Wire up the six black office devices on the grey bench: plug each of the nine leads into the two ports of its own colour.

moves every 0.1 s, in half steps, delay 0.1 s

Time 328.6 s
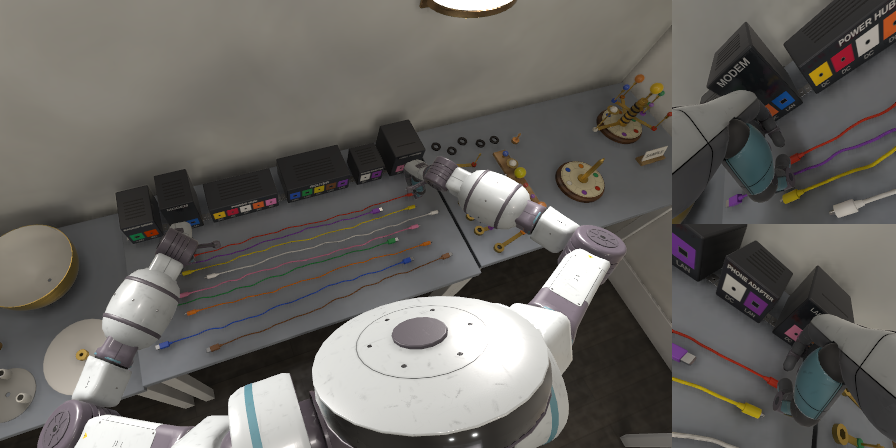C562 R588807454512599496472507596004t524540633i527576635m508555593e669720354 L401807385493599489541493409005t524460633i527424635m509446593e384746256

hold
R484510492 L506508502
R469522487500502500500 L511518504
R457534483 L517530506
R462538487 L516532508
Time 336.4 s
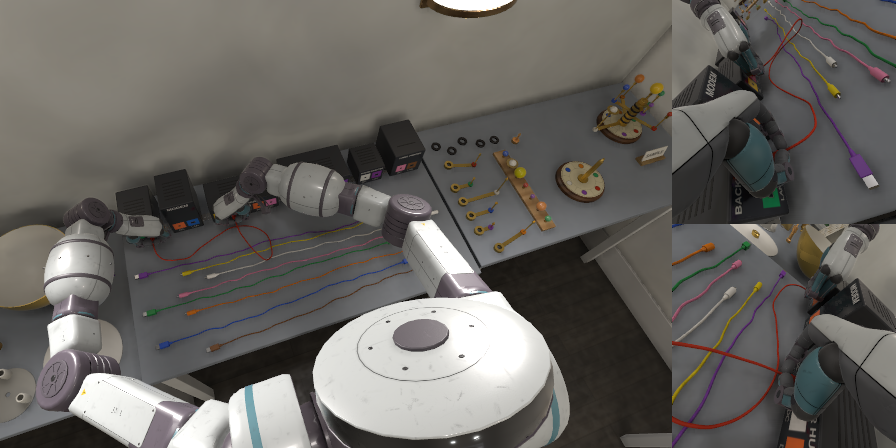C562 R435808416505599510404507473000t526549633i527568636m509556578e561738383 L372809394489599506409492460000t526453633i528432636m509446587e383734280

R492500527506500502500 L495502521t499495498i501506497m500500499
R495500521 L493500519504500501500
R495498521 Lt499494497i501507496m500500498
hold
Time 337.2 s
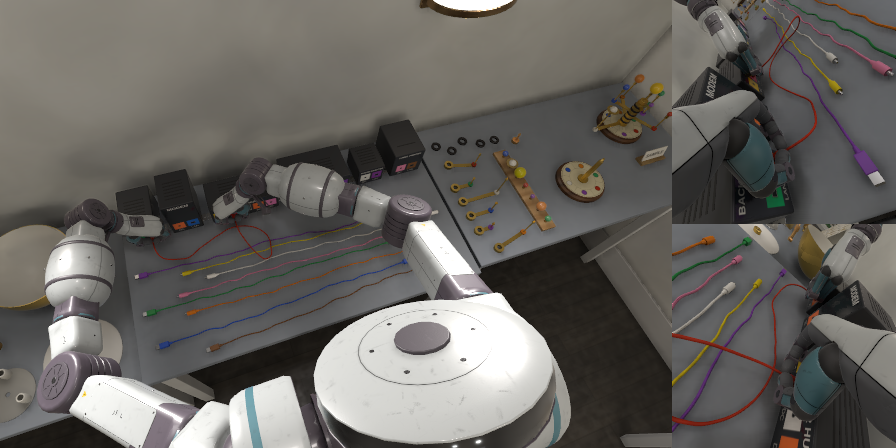C562 R435808417503599514404507472000t526549633i528568636m509556578e560738383 L372809395488599509408492460000t526453633i528432636m509446585e383734280

R504502499 L501502498
R506502496 L504502495t500490495i502510494m500499498
hold
Lt500489494i502511493
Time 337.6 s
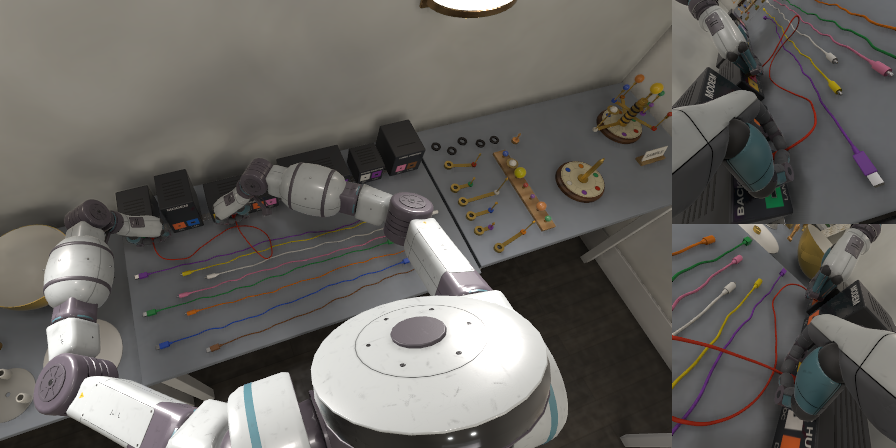C562 R435808417503599514404507473000t525549633i527568636m509556578e562737384 L372809394488599509409492460000t525453633i527433636m509445583e382734278

Rt501512494i502488493 Lt501488494m500500498
Rt502513493i503486492 Li502512493
Rt502513493i503487492 Li502511493
Rt501507496i502493495m500499504 Lt500494497i501505496m500501503
Rt500497499i500503498m500500507 Lt500502499i500496498m500500507
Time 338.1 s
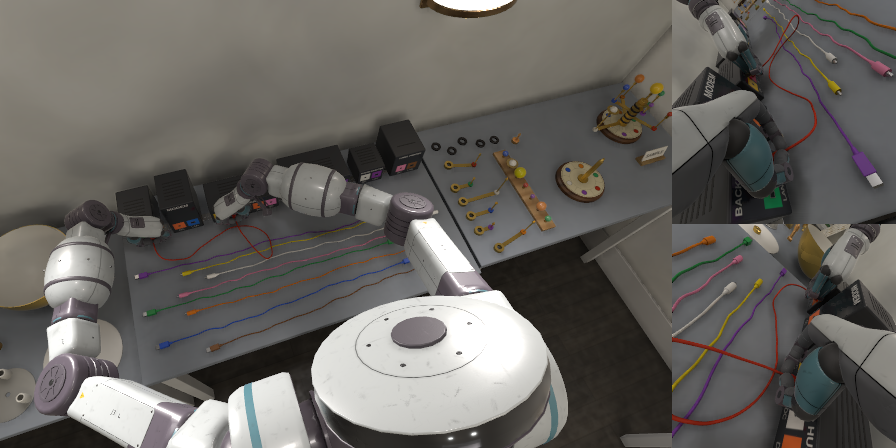C562 R435808417503599514404507473000t524549633i528568636m509556578e562737384 L372809394488599509409492460000t525452633i527433636m509445580e382734278

Rt500491501i497508500m500498511 Lt500507501i499491500m500500507
Rt500491501i498509500m500499510 Lt500508500i499491500m500500504
Ri498507501m500500507 Lt500507501i499494501m500500503
Ri499502500m500501504 Lt500503500m500500506
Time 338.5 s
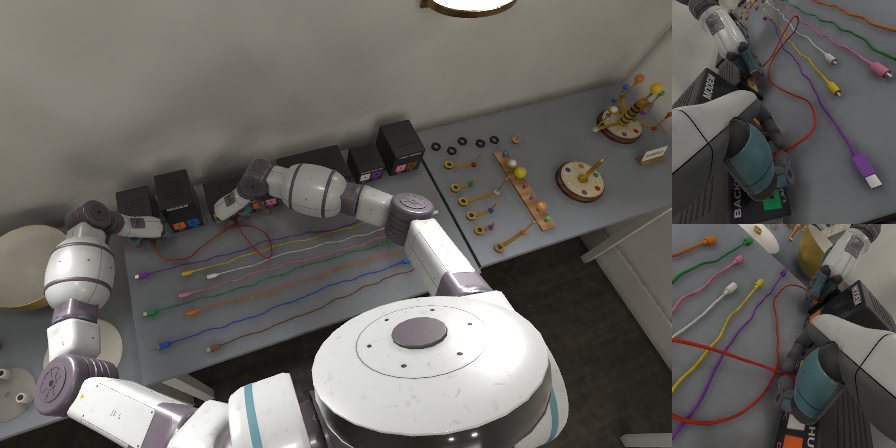C562 R436808417503599514404507473001t524542633i527574635m509554589e563737384 L372809394488599509409492460002t525458633i527425635m509445587e382735278

hold
Lt500499500
Rt500501500
R501494496 L501494496
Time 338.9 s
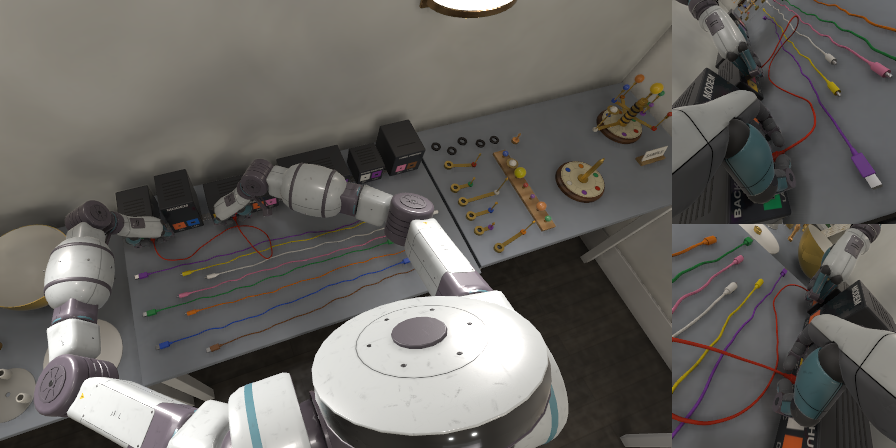C562 R435808417503599514404507473006t524539634i526577635m509555593e563737384 L372809394488599509409492460006t524461633i526423635m509445593e382735278

R506482489500504500500 L502482488500496500500
R514470478500508500500 L504470476500490500500
R531468466499518502500 L508470460500480500500
R551478463499528502500 L510478453500472500500
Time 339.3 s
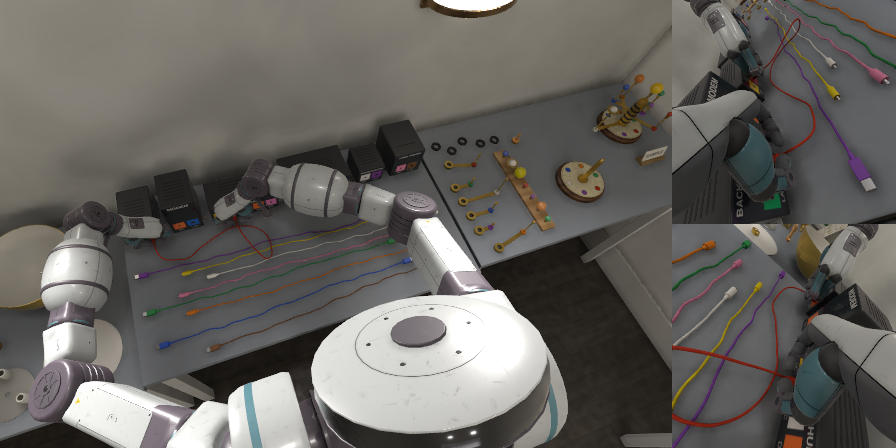C562 R437805415504599514403507475005t524540634i526577635m509555593e566737385 L373806392487599509410492457005t524460633i526423635m509445593e380733273

R579490481498534499500 L508488460501466498500
R596494504498536499500e604504501 L502492475501462498500e482482443
R606498523497536501500e607500498 L498498487499460497500e486482457
R608502526497534501500 L497502490499460497500
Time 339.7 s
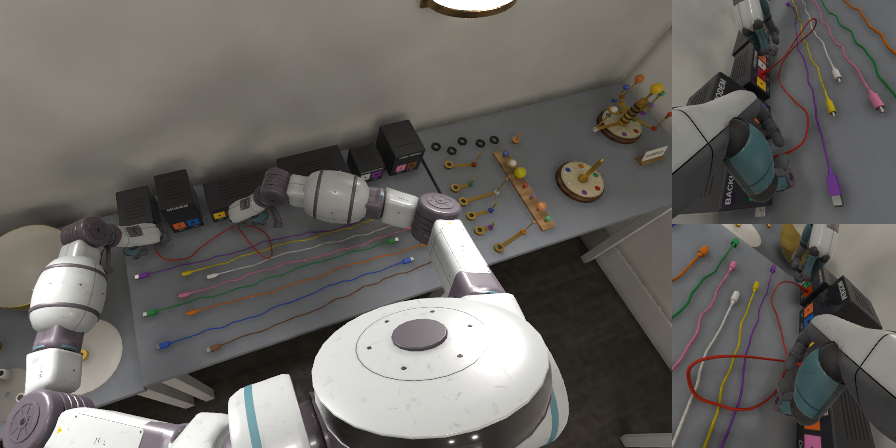C562 R451802411506599513400507497005t524541634i526577635m509555593e584738385 L374803384486599506422492438005t524460633i526423635m509445593e376730259

R610504526500534500500 L498502493501462498500
R610500526500534500500 L494500492500462500500
R610500524500534500500 L496500492500460500500
R610500526498534499500e593494478 L497502490500460500500
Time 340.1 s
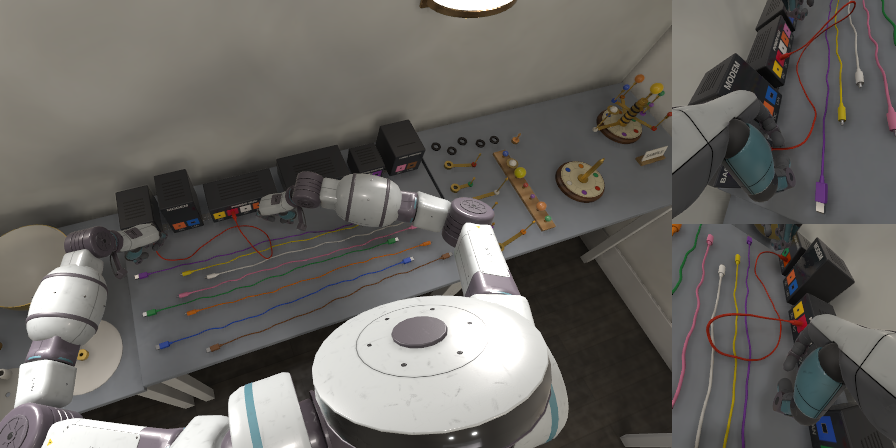C562 R474802416508599510403506522005t524540634i526577635m509555593e606739383 L373803382486599501443492418005t524460633i526423635m509445593e374728253

R610504526498534499500e589490476 L496502492503460499500
R609502528498534499500 L496500494503460499500
R608502526500534500500 L494500492500460500500
R608500526500534500500 L497502490500462500500
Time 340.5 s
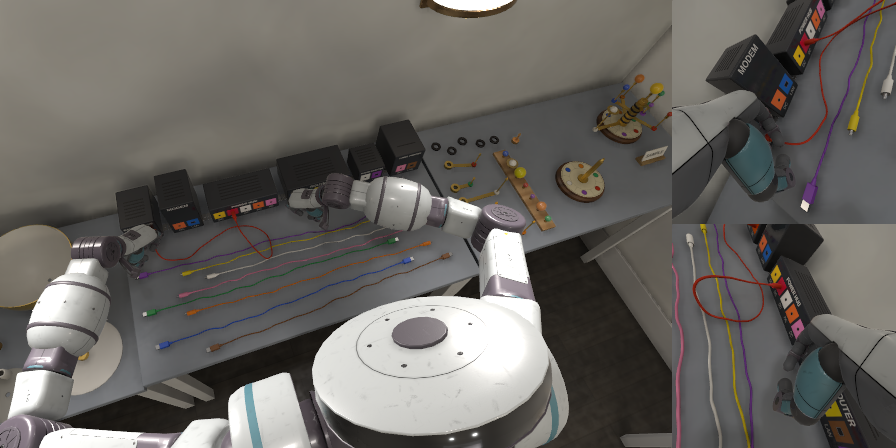C562 R497802421510599507411506545005t524540634i526577635m509555593e625738377 L372803380487599497468493405005t524460633i526423635m509445593e373726247

R610502526501534498500 L496500492500462500500
R611502527499534497500e575478469 L496502492500460500500
R610502526498534499500e573474469 L494502492500460500500
R610502526500534500500 L494502492500460500500
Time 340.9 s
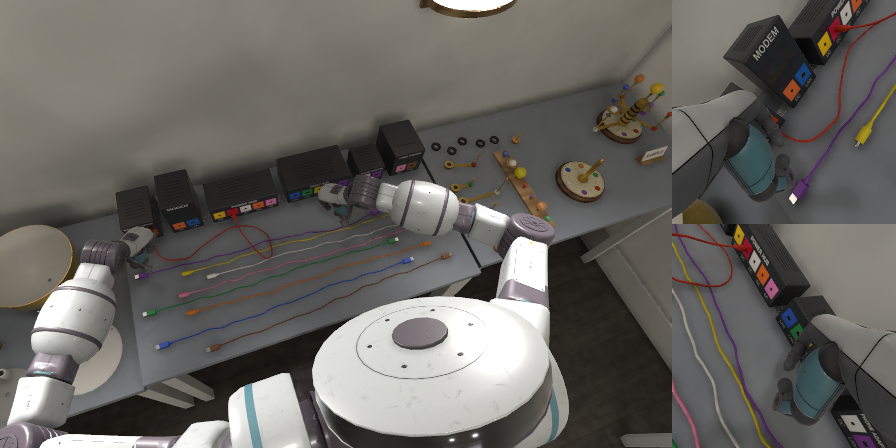C562 R520803426512599504425506565005t524540634i526577635m509555593e641736370 L372803378488599494496493400005t524460633i526423635m509445593e373726244

R608506526500534500500 L492504487500460500500
R604510524500532500500 L491510478500462500500
R590516521500528500500 L486514467500466500500
R574520518501524498500 L484518462498472499500
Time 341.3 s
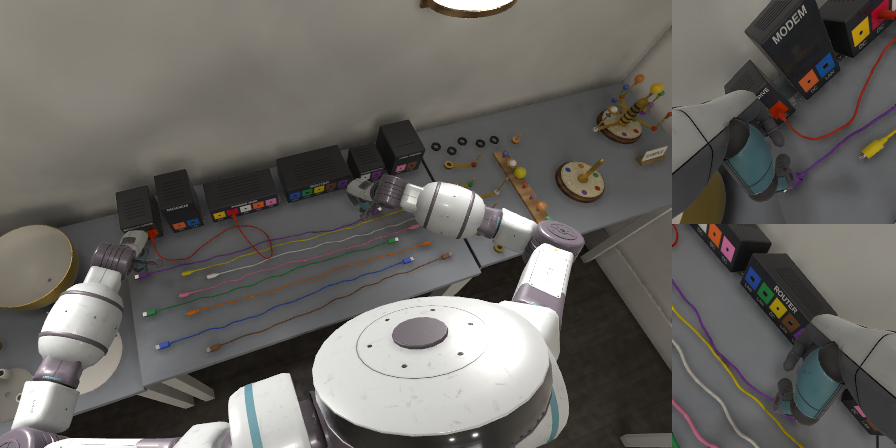C562 R542804431511599500442506581005t524540634i526577635m509555593e655731362 L370804375491599491524493403005t524460633i526423635m509445593e374728242

R553518512499518497500e522490487 L484518467498480499500
R533512510500512500500e513490494 L489514477500486500500
R515506505500506500500 L495508490
hold
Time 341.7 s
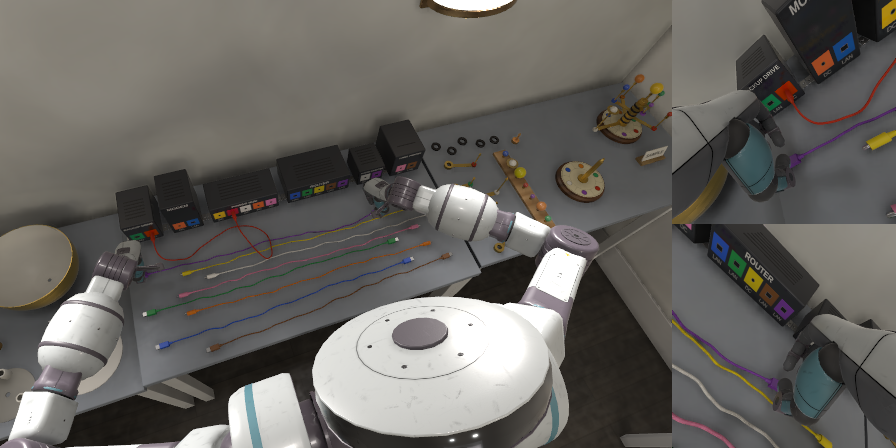C562 R554807434511599499454507589005t524540634i526577635m509555593e660729359 L367807369493599490539493408005t524460633i526423635m509445593e374727238

L500500500
hold
hold
R500516500
R502532501
